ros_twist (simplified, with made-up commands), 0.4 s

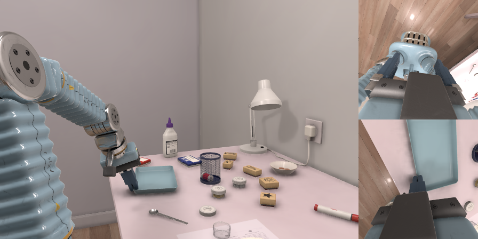R 339 -508 689, 10 -43 -90, -58 -76 30, 2. L 313 -13 920, 0 0 -100, 0 -100 0, 94. Camera -321 -80 1010, 72 -67 -18, -68 -73 -2

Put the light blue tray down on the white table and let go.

right_twist: {linear: {x: 0.002, y: -0.001, z: -0.001}, angular: {x: 0.00, y: 0.00, z: 0.00}}
right_gripper: {position: 0.015}
left_twist: {linear: {x: 0.000, y: 0.000, z: 0.000}, angular: {x: 0.00, y: 0.00, z: 0.00}}
left_gripper: {position: 0.094}
